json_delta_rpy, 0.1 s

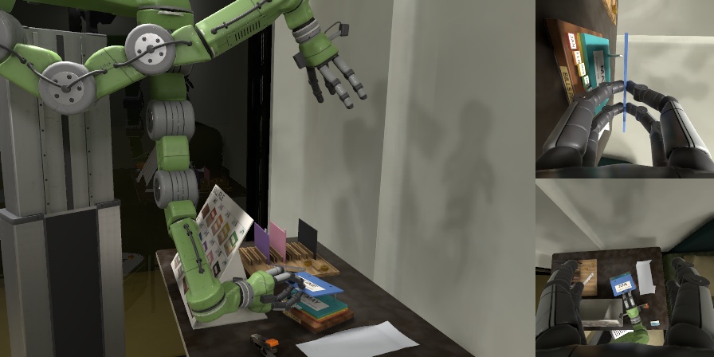R 464 405 563, 23 50 -83, 87 -48 -5, 126, tips 18 -74 147, 18 74 147, -18 74 147, -18 -74 147. L 405 342 95, 17 98 -14, 2 14 99, 0, tips 18 7 145, 18 -6 146, -18 -6 145, -18 7 145. Base. Camera 1063 -484 578, -66 72 -20, 73 68 2

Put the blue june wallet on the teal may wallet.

{"left": {"position": {"x": 0.2, "y": 2.0, "z": -0.5}}}
